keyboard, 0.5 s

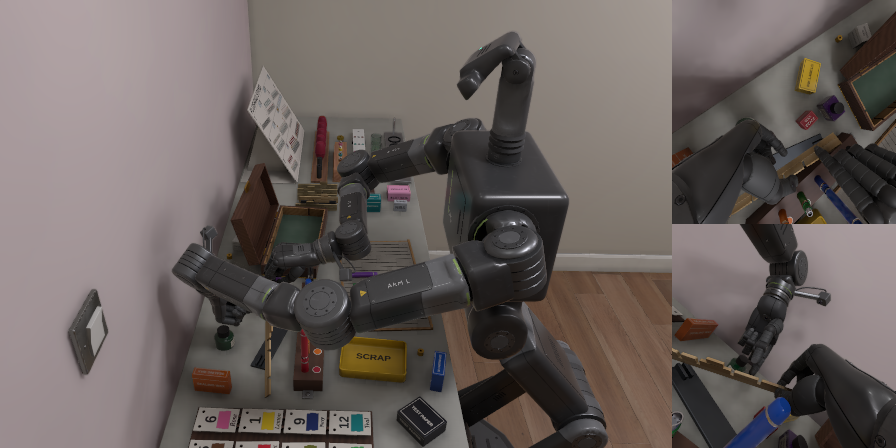R -138 869 1035, -53 85 -1, -84 -53 -14, 0, tips 15 40 124, 16 54 125, 7 45 63, -10 43 56, -22 42 51. L -162 880 980, 83 52 23, 56 -78 -27, 18, tips 15 -24 124, 15 -70 125, 7 -43 74, -10 -41 65, -22 -40 59. Base. Camera 980, 1 56 83, 100 -2 0

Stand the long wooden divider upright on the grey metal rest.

L> d28 r74 s42 i2 q2 j14 thumb 0 2 0
